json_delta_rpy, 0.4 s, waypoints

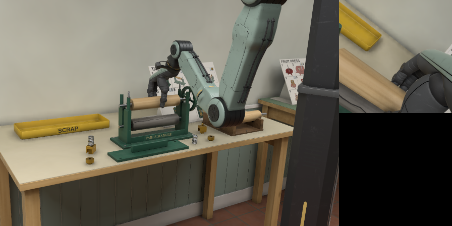R 546 -280 160, 0 0 -100, 87 -50 0, 39, tips 20 27 149, 31 85 150, 8 85 150, -13 52 68. Base. Camera -210 1130 558, 43 -86 -27, -89 -46 5

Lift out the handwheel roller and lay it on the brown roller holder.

{"arm": {"position": {"x": -3.1, "y": -9.3, "z": 87.8}, "rotation": {"roll": 0.0, "pitch": 0.1, "yaw": 0.0}, "grip": 0.21, "thumb": {"thumb_x": 3.0, "thumb_y": 37.0, "thumb_z": -12.2}, "index": {"index_x": -2.1, "index_y": -19.7, "index_z": -5.3}, "middle": {"middle_x": -0.9, "middle_y": -18.8, "middle_z": -7.0}, "ring": {"ring_x": 0.0, "ring_y": 0.1, "ring_z": 0.0}}, "base": {"forward": 0.1, "left": 0.0, "turn_left": 0.0}}
